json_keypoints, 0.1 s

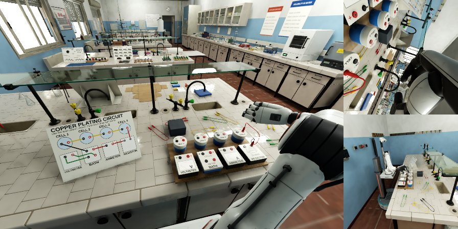R 557 -448 1160, 91 -19 -36, 22 98 3, 17, tips 24 40 155, 25 94 156, 9 62 106, -14 57 94, -30 56 84. Base. Camera 27 138 1599, 80 -15 -58, -18 -98 0
{"arm": {"points": [447.7, -425.3, 1202.6, 553.5, -466.2, 1159.4, 561.4, -430.4, 1160.6], "thumb": [24.3, 39.7, 154.5], "index": [24.5, 93.6, 156.2], "middle": [9.1, 61.9, 105.7], "ring": [-13.8, 57.4, 93.9], "little": [-30.3, 55.6, 84.4]}, "base": [0.0, 0.0, 0.000]}

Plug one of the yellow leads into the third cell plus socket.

{"arm": {"points": [450.5, -422.1, 1205.4, 557.0, -459.1, 1160.6, 563.4, -423.2, 1160.9], "thumb": [24.3, 39.8, 154.5], "index": [24.5, 93.5, 156.1], "middle": [9.0, 62.3, 105.8], "ring": [-13.8, 57.4, 94.0], "little": [-29.5, 55.6, 84.0]}, "base": [-0.1, 0.0, 0.000]}
